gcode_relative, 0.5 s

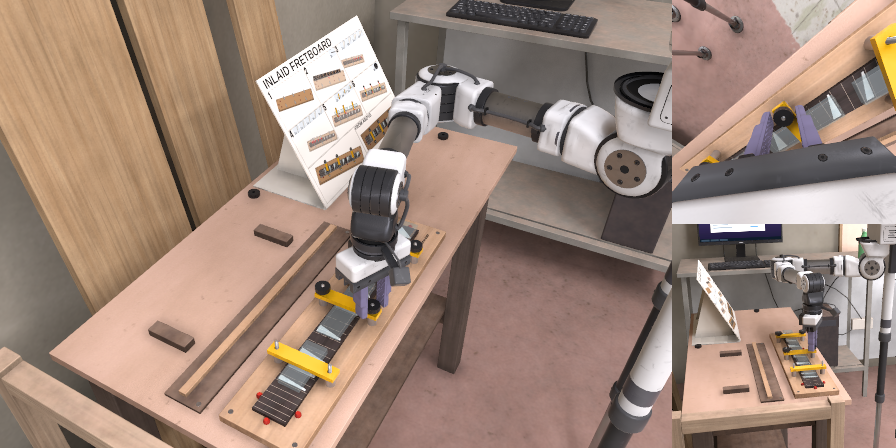R 520 313 61, 0 0 -100, 33 94 0, 32. Base. Camera 175 887 753, 46 -64 -62, -82 -57 -2

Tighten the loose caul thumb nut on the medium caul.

G91 G1 X0.0 Y0.0 Z0.0 A-0.1 B-0.1 C63.3 S32.4
